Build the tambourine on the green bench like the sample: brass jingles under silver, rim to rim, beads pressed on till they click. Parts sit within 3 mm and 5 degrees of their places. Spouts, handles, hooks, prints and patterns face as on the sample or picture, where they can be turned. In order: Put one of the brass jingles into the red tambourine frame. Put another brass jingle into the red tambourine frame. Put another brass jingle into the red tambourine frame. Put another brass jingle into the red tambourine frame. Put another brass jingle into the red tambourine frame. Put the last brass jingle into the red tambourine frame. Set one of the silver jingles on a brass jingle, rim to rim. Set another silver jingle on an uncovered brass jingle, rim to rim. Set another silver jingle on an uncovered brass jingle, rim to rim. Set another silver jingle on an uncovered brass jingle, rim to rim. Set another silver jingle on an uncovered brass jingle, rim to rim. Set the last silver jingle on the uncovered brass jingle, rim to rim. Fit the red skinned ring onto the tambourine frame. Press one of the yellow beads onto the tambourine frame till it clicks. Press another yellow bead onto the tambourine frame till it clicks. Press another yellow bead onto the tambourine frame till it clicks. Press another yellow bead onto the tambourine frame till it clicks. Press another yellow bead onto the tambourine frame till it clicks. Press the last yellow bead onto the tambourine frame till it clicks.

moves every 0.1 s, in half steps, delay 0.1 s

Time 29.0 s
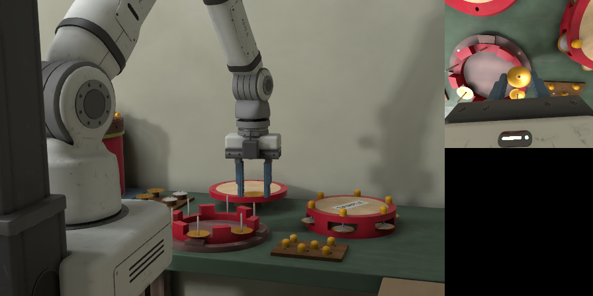C510 R517584570500600500598500480044e486450523

R500506500
R499514498
R499522498
R499526498
R500532500
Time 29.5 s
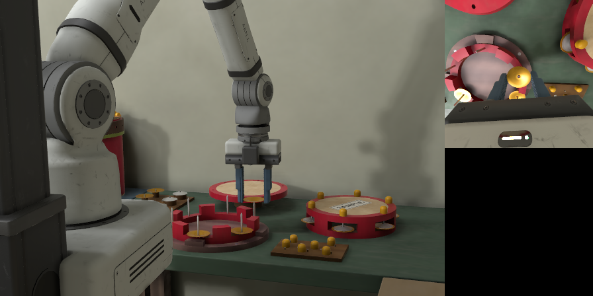C510 R517589569500600500598500480044e488453525

R502536499
R500536500
R500532500
R500520500
R500512500502500499510
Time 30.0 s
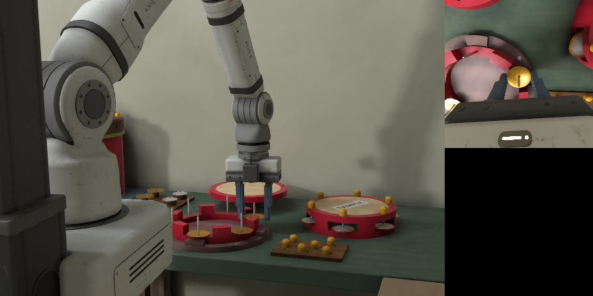C510 R517597569500600500598500480044e490458529

hold
R500502500500500500500
R500500500
hold
hold
hold
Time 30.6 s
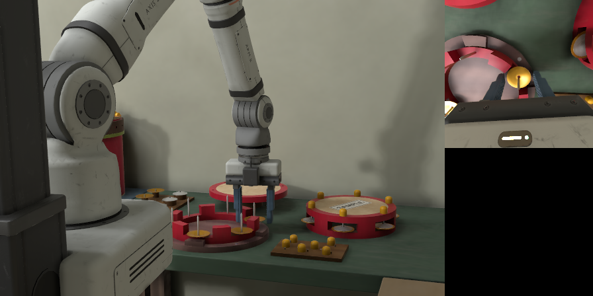C510 R517597569500600500598500480054e491459529

R500480500
R498456501
R490434509
R477428520500502500503
R455446543500506500500
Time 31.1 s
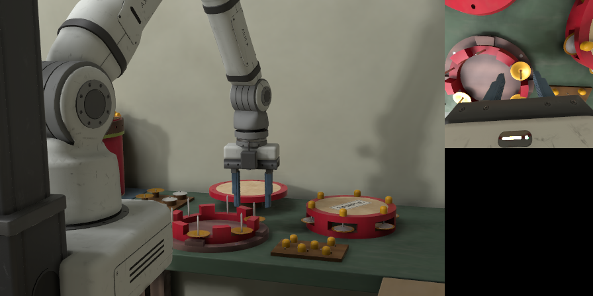C510 R515585571500600500598500479055e485451524

R433470562500508500500
R422490574498508501500
R419498575499508502500
R419500575501510502500
R419498577502510499500
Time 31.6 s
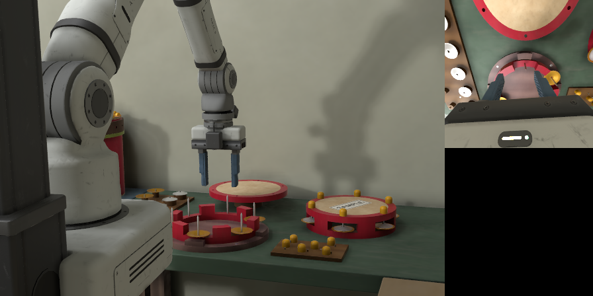C510 R493581592500600500596500470057e473453532

R419500575500510500500
R420500575501512502500
R420500575501512502500
R420500575502510501500
R419502575502510501500
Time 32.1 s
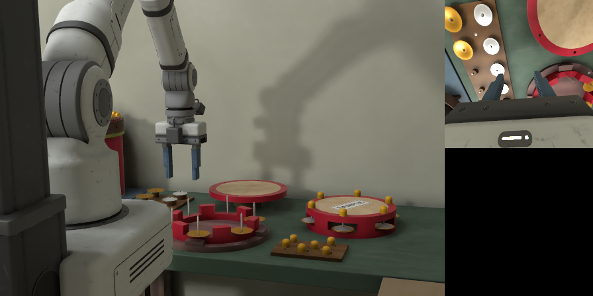C510 R471581612500600500592500461057e461460542

R420504575500510500500
R424516572500508500500
R429530568501508502500
R446540550501506502500
R466540531
